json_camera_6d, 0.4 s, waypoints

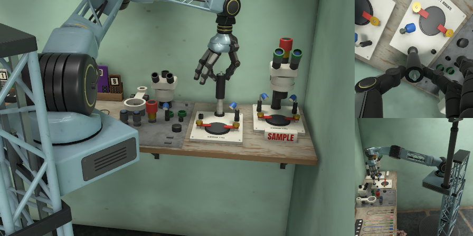R 178 -172 1603, -2 91 41, -93 13 -33, 30, tips 0 -27 175, 30 96 176, 0 26 177, -30 95 176. Base. Camera 717, -1 -90 -43
{"arm": {"position": [0.178, -0.172, 1.603], "rotation": [0.356, 0.392, -0.848, -0.934, 0.127, -0.333], "gripper": 0.030, "thumb": [0.000, -0.027, 0.175], "index": [0.030, 0.096, 0.176], "middle": [0.000, 0.026, 0.177], "ring": [-0.030, 0.095, 0.176]}, "base": [0.000, 0.000, 0.000]}

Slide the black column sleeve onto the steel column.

{"arm": {"position": [0.178, -0.115, 1.632], "rotation": [0.356, 0.394, -0.847, -0.934, 0.129, -0.333], "gripper": 0.016, "thumb": [0.000, -0.008, 0.168], "index": [0.030, 0.095, 0.176], "middle": [0.000, -0.004, 0.165], "ring": [-0.030, 0.094, 0.176]}, "base": [0.000, 0.000, 0.000]}
